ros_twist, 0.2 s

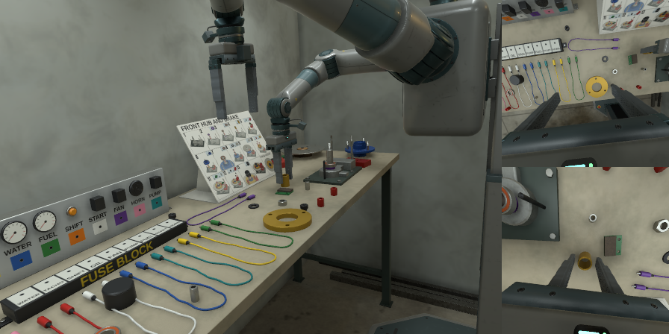R 562 -36 30, 0 0 -100, 11 99 0, 50. L 481 313 319, 0 0 -100, 0 -100 0, 128. Base. Camera -67 1048 394, 57 -79 -24, -82 -56 -9

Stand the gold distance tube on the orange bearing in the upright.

right_twist: {linear: {x: 0.000, y: 0.000, z: 0.000}, angular: {x: 0.00, y: 0.00, z: 0.00}}
right_gripper: {position: 0.000}
left_twist: {linear: {x: 0.000, y: 0.000, z: 0.000}, angular: {x: 0.00, y: 0.00, z: 0.00}}
left_gripper: {position: 0.128}
cmd_vel: {linear: {x: 0.000, y: 0.000}, angular: {z: 0.00}}
